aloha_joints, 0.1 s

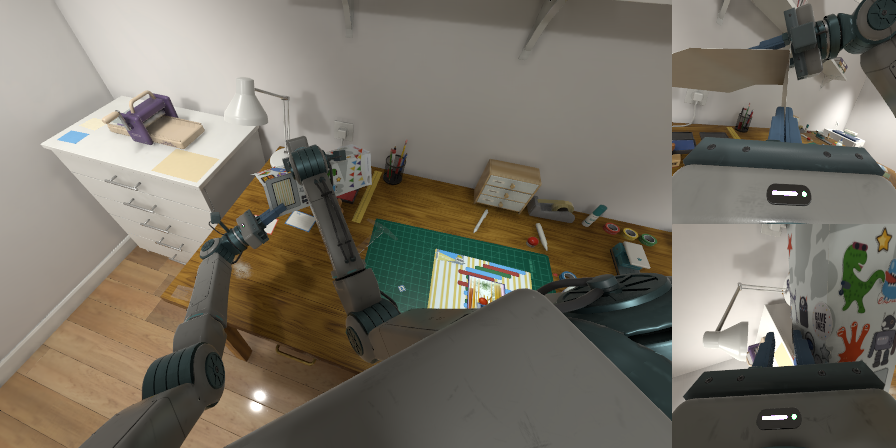R joints 26 -7 96 -15 -65 93, 761 -221 330, 83 -14 -54, -55 0 -84, 26. L joints 35 -14 36 102 -78 -97, 673 -132 255, 12 -94 33, -96 -3 26, 0. Torso joints 880. Head -26 50. Camera 125 -34 836, 57 -28 -77, -43 -90 0
[0.615, -0.250, 0.628, 1.785, -1.367, -1.699, 0.00, 0.456, -0.121, 1.668, -0.267, -1.127, 1.618, 0.23, 0.880, -0.449, 0.878]

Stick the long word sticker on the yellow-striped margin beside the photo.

[0.616, -0.250, 0.626, 1.787, -1.368, -1.701, 0.00, 0.457, -0.121, 1.668, -0.267, -1.129, 1.618, 0.00, 0.880, -0.450, 0.878]
